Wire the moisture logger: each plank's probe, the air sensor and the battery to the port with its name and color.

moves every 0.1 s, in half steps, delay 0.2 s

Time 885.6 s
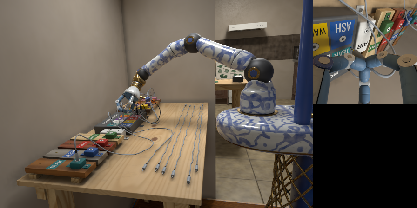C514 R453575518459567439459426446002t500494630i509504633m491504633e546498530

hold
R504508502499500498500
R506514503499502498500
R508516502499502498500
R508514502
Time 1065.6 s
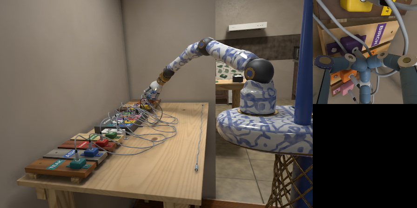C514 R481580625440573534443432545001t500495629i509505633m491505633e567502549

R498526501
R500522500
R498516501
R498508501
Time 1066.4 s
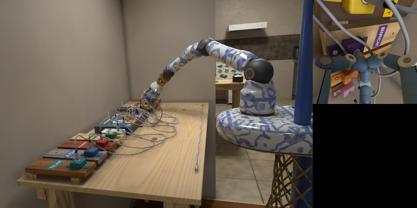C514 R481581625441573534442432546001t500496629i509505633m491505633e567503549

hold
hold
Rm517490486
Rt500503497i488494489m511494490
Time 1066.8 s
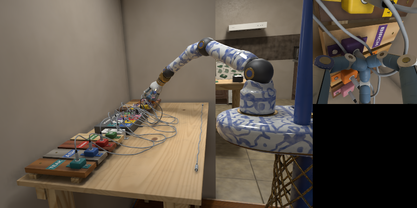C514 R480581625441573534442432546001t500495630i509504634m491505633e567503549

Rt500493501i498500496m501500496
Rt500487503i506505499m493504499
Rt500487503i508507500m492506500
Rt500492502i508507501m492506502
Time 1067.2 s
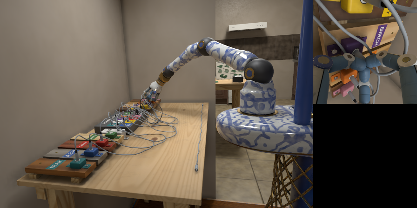C514 R480581625441573534442432545003t500492630i510503632m491504632e567503549

R500502500i506505501m496503501
Ri504503500
R502500499i503502500
R507492496m500499500
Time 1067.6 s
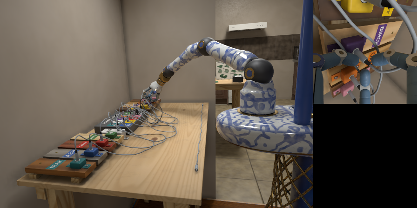C514 R481581625441573534442432546023t500481633i517511633m483510633e567502549

R512480493
R522464487i500500501
R529452483t500496500i503501500m497502500
R538436478
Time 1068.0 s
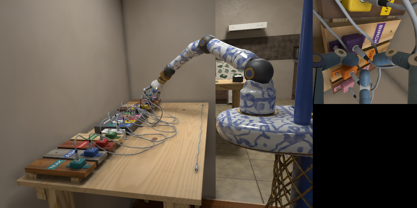C514 R483576624441573534443432545025t500481633i519512632m483509633e570497548

R544424476i501500500
R551422477501496497500
R555432479503490494500i499499500
R557458490508482486500
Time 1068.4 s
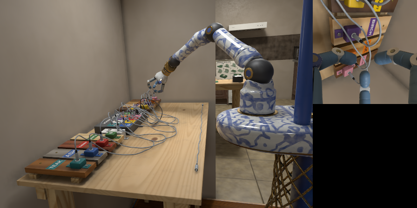C514 R491562620441573534442432545031t500477633i521512633m480511633e576486544

R557482499511474479500
R557502506514468476500i499500500
R557514510515464475500
R558520512517462474500
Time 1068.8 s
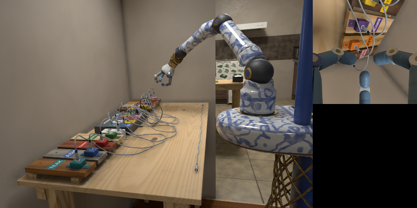C514 R504554618444577531429437531031t500477633i521512633m480511633e585476539

R559524514516462472500
R557524513516462472500
R557524513517464474500
R557526513519464473500
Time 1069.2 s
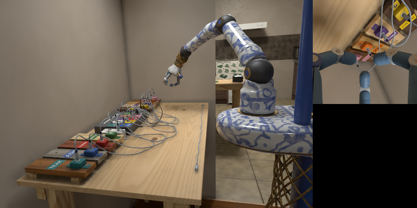C514 R517558620453584526413451500030t500477633i520512633m480511633e590477541

R558526512518462471500
R557524510516462472500
R557524513517464474500
R558524512519462473500
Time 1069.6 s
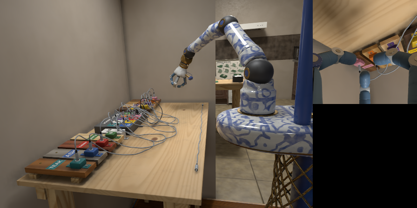C514 R531564623464590526410474465030t500477633i520512633m480511633e594478543

R557524510518462471500
R557526510518464471500
R555526511519464473500
R557526513517462474500
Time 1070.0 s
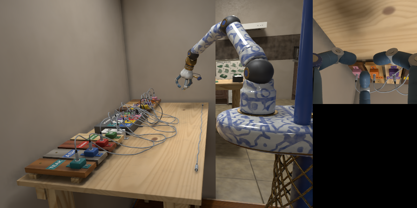C514 R543568626474592529419496441030t500477633i520512633m480511633e596478544

R558526512517464474500
R557530510519464473500
R554530510519464473500
R554534510517466474500
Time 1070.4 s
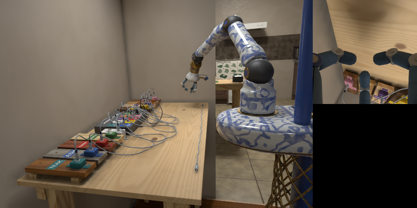C514 R557575629485592536444522420030t500477633i520512633m480511633e599478544

R553538511515466475500
R553542511515466475500
R550546510515468475500
R549548508516468476500
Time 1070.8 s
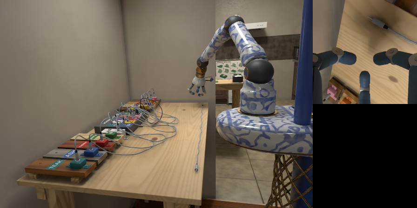C514 R568581631491590543469539413030t500477633i520512633m480511633e600478544

R547548509516468476500
R539542507512474481500
R526530505509484488500
R513516502505492492500
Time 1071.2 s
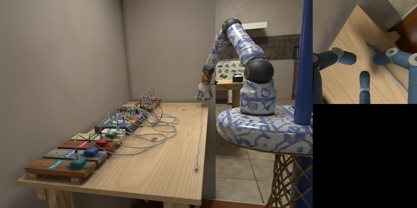C514 R579592633495585552501552415030t500477633i520512633m480511633e597481546

R504506500502498496500
hold
hold
R494510497500510500500t500503500i498498500m503499500
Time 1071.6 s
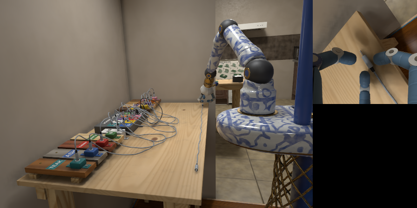C514 R581593634496584554506554416030t500477633i520512633m480511633e594482546

R488516495500520500500t500503499i496498498m504498498
R483522494500532500500t500511493i485492490m515491490
R483526494500538500500t500501500i499499500m501499500
R484524496502530499500t500508496i490494494m510494494
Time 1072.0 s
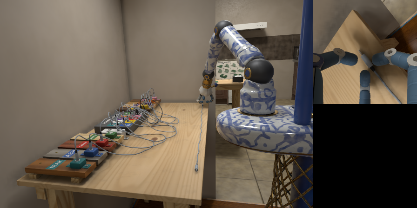C514 R580595633501584554497554416024t500479632i517510631m483510632e588483546

R489522497502520499500t500497504i506503505m494503505
R495520499
R497518499
Rt500498501m497502502
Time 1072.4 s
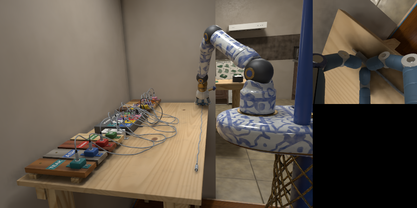C514 R577600633512584553481555418016t500483632i513508631m487507631e573489545

hold
R500508500i502503502m499502501
R500508500500500500500
Rt500504500i499501502m502500501
Rt500506500i497500502m504499501
Ri496499501m504498501
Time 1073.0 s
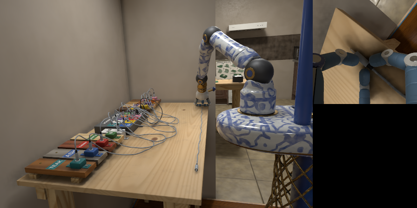C514 R577601633512584553481554418020t500481633i515507631m485508632e573490545

Rt500505500i495499500m505498500
Rt500504500i495499500m505498500
R500508500t500499500i495499500m505498500
Rt500500499i499500500m501499499
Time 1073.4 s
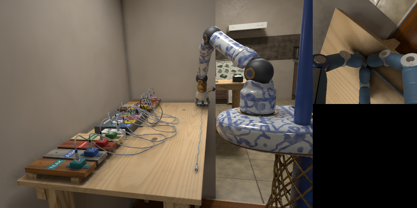C514 R577601633512584553481555418010t500487633i512506633m489506633e573490545

Rt500502498i496499497m504498496
Rt500504498i495499496m505498496
Ri496499497
hold
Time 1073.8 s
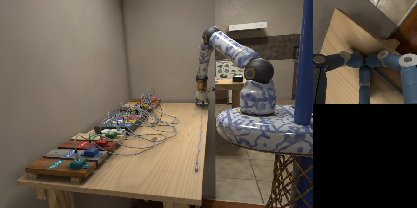C514 R577601632512584553481555419007t500488631i510505632m490505632e573490545

R500500500i495498497m505498497
R500494500i494498496m506498496
R500488500
R500484500
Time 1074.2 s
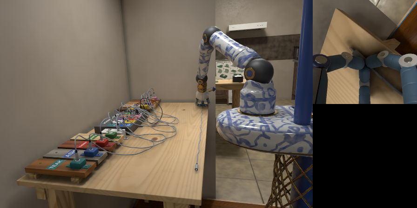C514 R577600633512584553481555419005t500490630i510505632m491504632e573489545

R500480500t500502499i494498496m506497496
R500474500
R499468498
R500466500t500502500
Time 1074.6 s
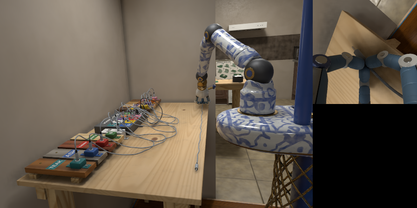C514 R577596633512584553481555419004t500491630i510504632m491504632e575487544

R500480500i494498496
hold
Rm507498496
Rt500499501i495499497m505499497
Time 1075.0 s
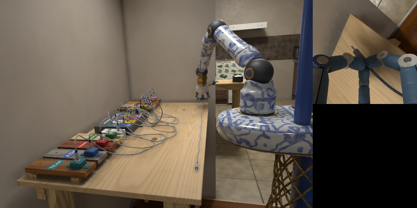C514 R577590633512584553481555419002t500492629i510504632m491503632e578482542

hold
Rt500500501
R494494497
R483476491
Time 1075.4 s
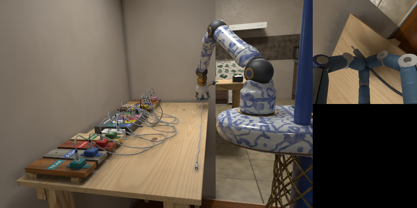C514 R577590633512584553481555419003t500492630i510504632m491504632e578482542

R469456483
R454440474
R436438466
R418448460
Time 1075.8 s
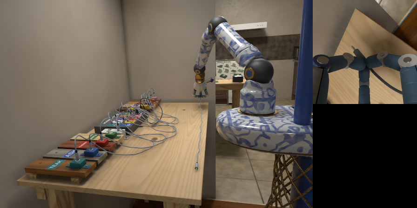C514 R571581629512584554481555419002t500492630i510504632m491504632e578476537

R405462454i494498496m506498496
R395472448t500501500
R390476444497500499500
R390478444498502501500
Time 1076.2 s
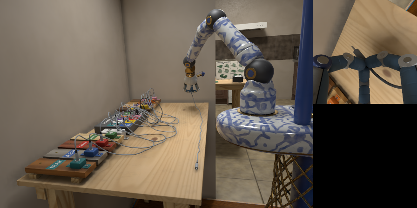C514 R550571619512584554481555419002t500492630i510504632m491504632e571471527

R395480448496504505500
R403482453490508511500
R410484458486514515500
R418486460482518520500i493497496m507497496
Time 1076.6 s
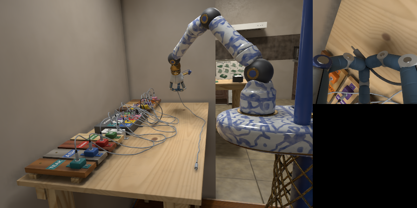C514 R530567609511585551477552418002t500493630i510504632m491504632e566471523

R422488462478522522500
R429488466476524526500
R433490470473526530500t500502500
R436492470473528532500
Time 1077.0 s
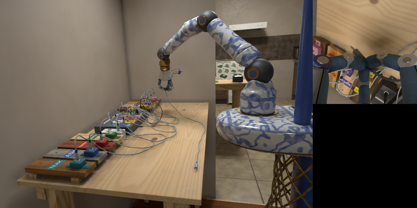C514 R512563600505593537458536417002t500492630i509504633m491503633e562474524

R437492472473528532500
R437492472473530532500
R437492472471530533500
R439494471471530533500
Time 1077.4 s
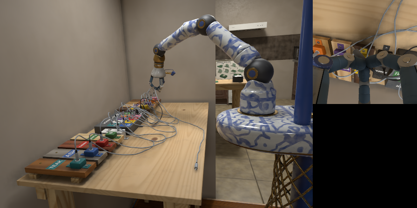C514 R497561593488598519436507424002t500493630i509504633m491504633e562478528

R439492471471530533500
R439494471471530533500
R440494473471530533500
R440494470471530533500
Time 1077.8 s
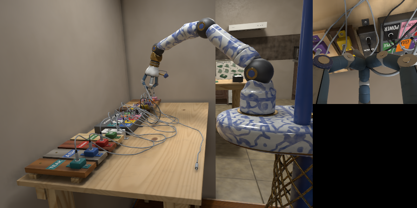C514 R482559585467594503422475442002t500493630i509504633m491504633e562481531

R440496470473530532500
R440500473474528531500
R444510475475526529500
R448518479479522524500
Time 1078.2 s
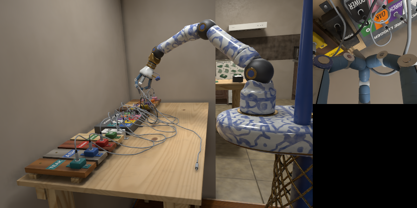C514 R468557578445584494422446468002t500493630i509504633m491504633e564482534

R452532482485518518500
R456548489491512512500
R461558493495506508500
R465562495
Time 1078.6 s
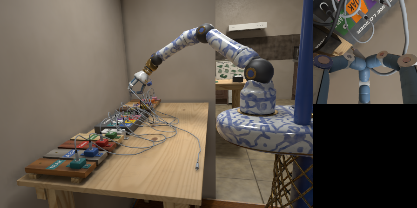C514 R456561573432573492428432488002t500493630i509504633m491504633e563486537

R473558497
R484546500
R493530500
R497514499
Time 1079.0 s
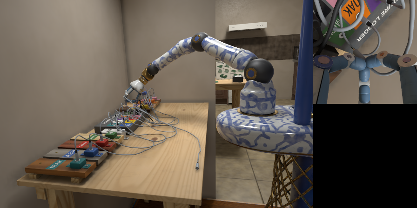C514 R449574572430571492429430490002t500493630i509504633m491504633e556498540

hold
hold
R505506501497504499500
R511510503496506500500
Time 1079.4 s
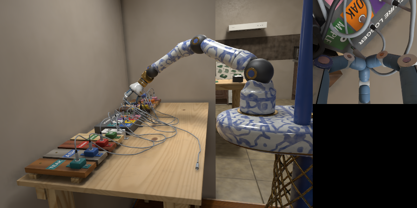C514 R448575572430571492429430490002t500493630i509504633m491504633e556499540

R514510504494506501500
R512510505494506501500
R505514501496504500500
R502516499
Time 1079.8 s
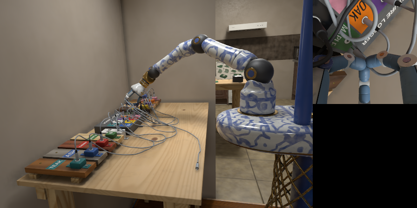C514 R450577573430571492429429496002t500493630i509504633m491504633e557499541

R498514497
R497510495
hold
R499504498
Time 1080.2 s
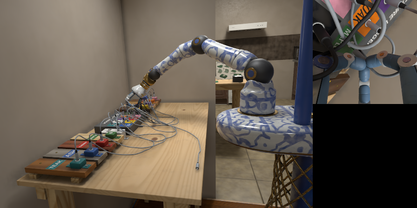C514 R450579573430571492429429497002t500493630i509504633m491504633e558500542

R498506501
R497508502
R496510500
R497510499
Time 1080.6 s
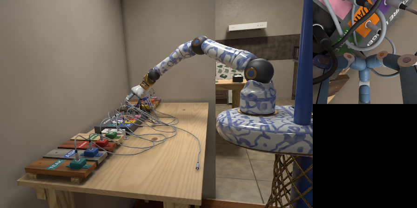C514 R450580573430571492429429497002t500493630i509504633m491504633e557500542

R500510500
R502510499
hold
hold
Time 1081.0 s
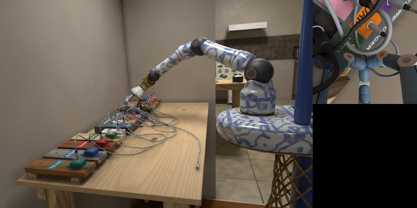C514 R450582573430571492429429497002t500493630i509504633m491504633e557502542

Ri492497495m508497494
hold
hold
hold
hold
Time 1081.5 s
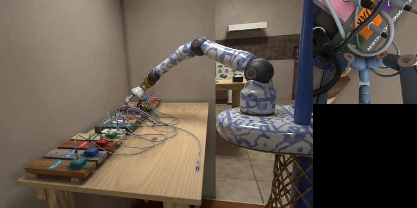C514 R450582572430571492429429497002t500493630i509504633m491504633e557502542

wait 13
R500508500t500503498i490496493m510495493
R500512500t500506496i486493489m514493489
R500518500t500508495i483492486m517491486
R500522500
R499526498t500508495
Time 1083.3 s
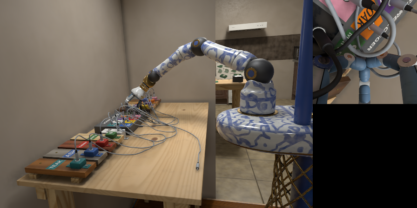C514 R450582573430571492429429497001t500494630i509504633m492504633e557502542

R501526497m517490485
R499530498i482490485
R499532498
hold
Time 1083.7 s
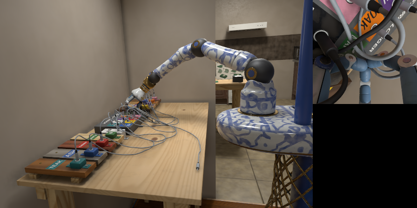C514 R450584573429570493430429497001t500496629i510505633m491506633e557504543

hold
R500518500
R500510500
R500506500
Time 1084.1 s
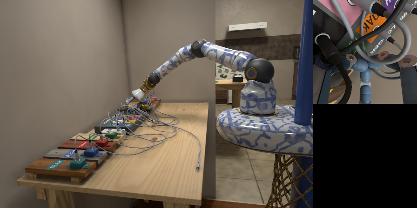C514 R450585572429570493430429497001t500496629i510506633m491506633e557504543

R500502500m518489485
R500500500
R500500500t500507495
hold
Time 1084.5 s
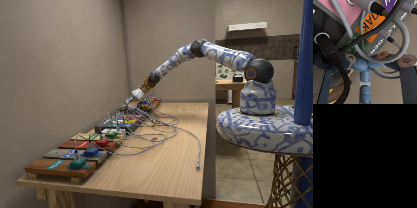C514 R450585572430571492429429497001t500496630i509505634m491505633e556504543

hold
Rt500506495i484492486m516491486
Rt500498499i493497492m507496493
Rt500489502i503503497m496503497
Rt500487503i507506499m492505499
R503500501t500487503i508507500m491507500
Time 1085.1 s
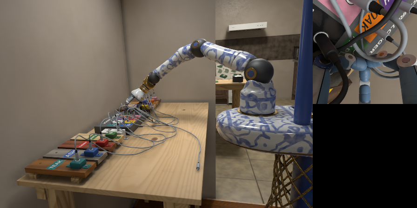C514 R449585572430571492429429497001t500494630i509504634m492504633e556504543

Rt500491502i507505501m494504501
Rt500494501i503502501
hold
R504498500i499499500
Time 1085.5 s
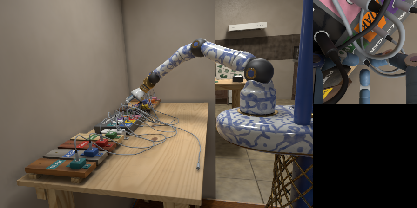C514 R450584573430571492429429497023t500480633i516510632m484510632e557503543

R510490501t500499500
R519478500t500501500
R527466503t500502500
R534454503t500498499i503502500m497502500
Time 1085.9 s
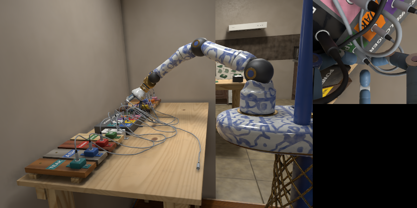C514 R451583573430571492429429497025t500477633i517510633m483510632e558502543

R540444504t500498499
R545432506i503502500e539430479
R551420504t500501500
R549424504t500501500
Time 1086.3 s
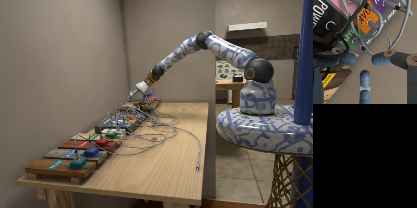C514 R459571573429570493430429498029t500476632i519511632m481511632e567489541

R538440505
R523464503
R510488501
R503500501
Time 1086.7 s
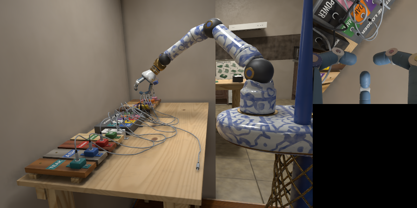C514 R468556575429570493430429497030t500477632i520512632m480512632e574479537

hold
hold
R509504476498498497500
R523506449497496495500
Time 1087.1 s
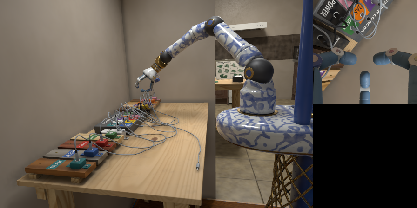C514 R469555575430571492429429497030t500477632i520512632m480512632e574479537

R538506419495494491500
R547510398493492488500
R550512389493492488500
R552512388492490486500
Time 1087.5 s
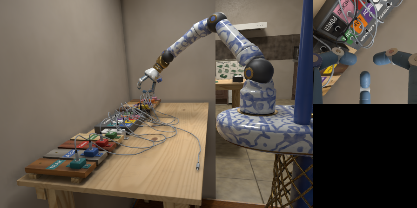C514 R474556564432573489427432497030t500477632i520512632m480512632e577473534

R552512388492490486500
R551514386490490487500
R551516386490490487500
R549516387492490486500
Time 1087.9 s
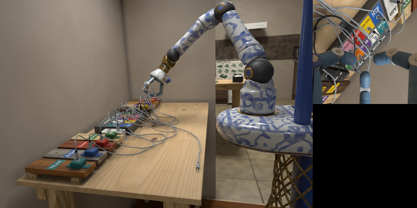C514 R485558540440578481421438496030t500477632i520512632m480512632e583463523

R548518388492490486500
R549520387492490486500
R549522387490490487500
R548524388490490487500
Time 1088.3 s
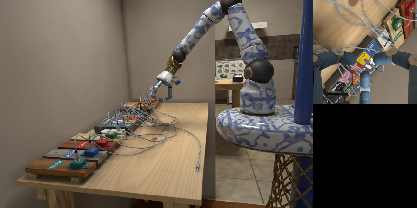C514 R496561515449582473416445494030t500477632i520512632m480512632e586457513

R546526389492488486500
R545528387492488486500
R545528387490490487500
R546530389490490487500
